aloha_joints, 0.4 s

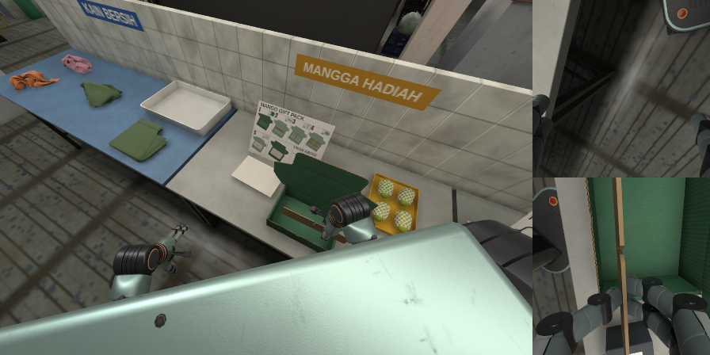R joints -32 9 138 5 -104 47, 251 -257 201, 6 -6 -100, 76 -64 8, 0, tips 0 -6 145, 12 9 146, -12 9 146. L joints -33 15 132 9 -81 -8, 305 281 165, 29 -1 -96, -91 30 -28, 126, tips 0 75 145, 12 -74 147, -12 -74 147. Torso joints 926. Base. Head -12 58. Camera 117 2 854, 52 -12 -85, -21 -98 1
[-0.584, 0.257, 2.302, 0.164, -1.409, -0.131, 1.00, 0.000, 0.075, 0.145, 0.012, -0.074, 0.147, -0.012, -0.074, 0.147, -0.551, 0.165, 2.417, 0.087, -1.808, 0.813, 0.00, 0.000, -0.006, 0.145, 0.012, 0.009, 0.146, -0.012, 0.009, 0.146, 0.926, 0.000, 0.000, 0.000, -0.210, 1.013]

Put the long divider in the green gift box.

[-0.588, 0.289, 2.297, 0.187, -1.395, -0.108, 1.00, 0.000, 0.075, 0.145, 0.012, -0.074, 0.147, -0.012, -0.074, 0.147, -0.556, 0.130, 2.426, 0.057, -1.811, 0.787, 0.00, 0.000, 0.012, 0.135, 0.012, -0.006, 0.140, -0.012, -0.006, 0.140, 0.926, 0.000, -0.004, -0.002, -0.211, 1.013]
